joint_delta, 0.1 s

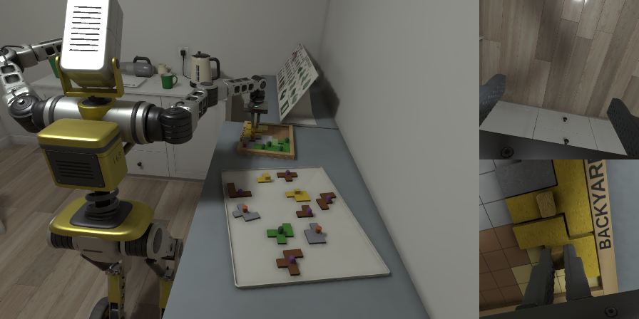R joints 89 3 91 43 90 88 137, 562 -448 43, 0 0 -100, 4 100 0, 12. L joints 116 48 -102 90 -73 98 -138, 469 254 195, 0 0 -100, 0 100 0, 110. Torso joints 364. Base. Camera -693 -462 644, 84 5 -54, 9 -99 4

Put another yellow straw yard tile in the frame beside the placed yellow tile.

R495497502504502495498489 B500500500
